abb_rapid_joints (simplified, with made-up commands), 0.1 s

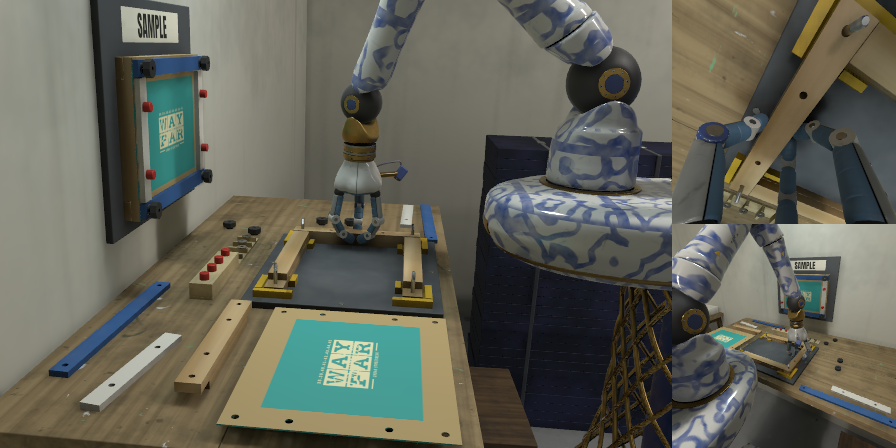R joints -4 41 -15 119 18 22 -116, 452 -78 31, 1 -6 -100, -1 100 -6, 24, tips 0 -28 147, 10 12 143, -10 12 143. Torso joints 575. Base. Camera 360 1117 384, 11 -96 -27, -99 -12 3
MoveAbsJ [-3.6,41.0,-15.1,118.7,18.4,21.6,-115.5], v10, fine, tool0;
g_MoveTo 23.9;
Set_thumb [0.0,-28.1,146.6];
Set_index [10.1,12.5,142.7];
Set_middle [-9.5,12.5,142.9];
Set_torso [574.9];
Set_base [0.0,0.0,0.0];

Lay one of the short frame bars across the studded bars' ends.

MoveAbsJ [-3.5,41.2,-15.0,118.7,18.4,21.4,-115.6], v20, fine, tool0;
g_MoveTo 38.3;
Set_thumb [0.0,-32.1,145.6];
Set_index [26.0,18.5,145.7];
Set_middle [-25.5,18.5,145.9];
Set_base [0.0,0.1,0.0];
